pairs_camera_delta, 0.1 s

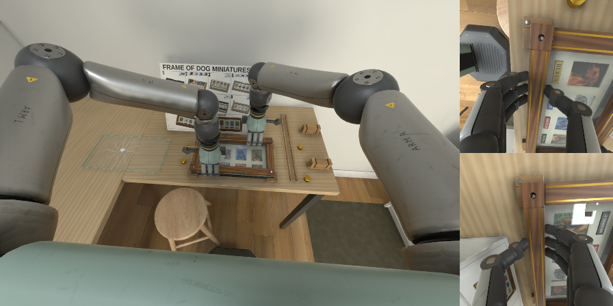R 106 -63 781, 0 59 81, -5 81 -59, 22, tips 0 -20 144, 23 20 146, 0 19 145, -23 19 145. L -69 58 695, -1 58 81, 6 -81 58, 21, tips 0 20 144, 23 -19 146, 0 -19 146, -23 -19 146. Base. Head 4 54. Camera 648, 0 -58 -82

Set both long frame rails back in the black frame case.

R: position x=-2 y=+1 z=+2 rotation rx=-0.1 ry=+0.0 rz=+0.1 grip=-15 thumb thumb_x=+0 thumb_y=+30 thumb_z=-15 index index_x=+0 index_y=-18 index_z=-6 middle middle_x=+0 middle_y=-18 middle_z=-7 ring ring_x=+0 ring_y=-20 ring_z=-8 | L: position x=+2 y=+1 z=+1 rotation rx=+0.0 ry=+0.1 rz=+0.0 grip=-15 thumb thumb_x=+0 thumb_y=-31 thumb_z=-16 index index_x=+0 index_y=+20 index_z=-9 middle middle_x=+0 middle_y=+20 middle_z=-8 ring ring_x=+0 ring_y=+21 ring_z=-9 | base forward=+0 left=+0 turn_left=+0.0 | head pan=-0.1 tilt=-0.1
